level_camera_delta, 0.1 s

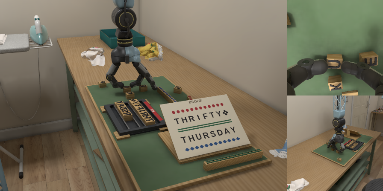R -64 448 1068, 3 100 0, 99 -3 16, 22, tips 0 -25 158, 30 110 168, 0 21 160, -30 109 169. Camera 484, 0 41 91, 100 -1 0

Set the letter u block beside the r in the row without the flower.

R501482499500499500485t500503499i500495503m500496498r500495503
